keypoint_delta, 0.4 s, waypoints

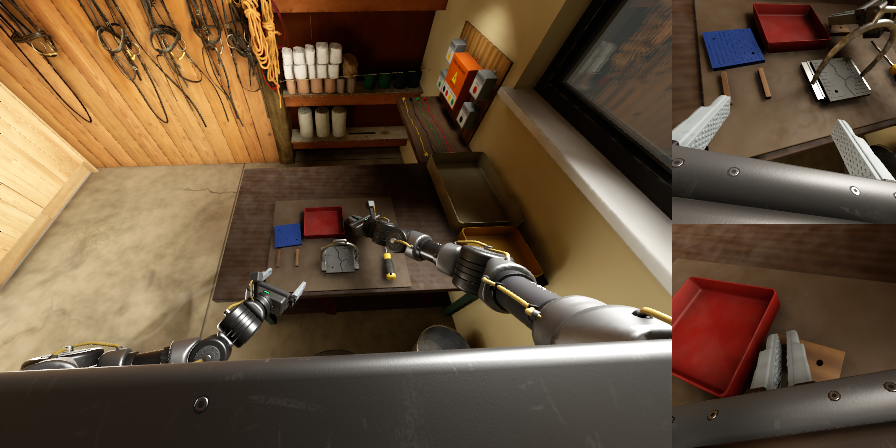R 69 772 557, -44 57 69, 85 0 53, 8. L -158 702 274, 31 57 76, 93 0 -38, 110. Base. Head -2 55. Camera 818, 0 82 57, 100 0 0

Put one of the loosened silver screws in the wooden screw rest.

R501503501506501502492501494 L501500500499501500499501499 B500500500
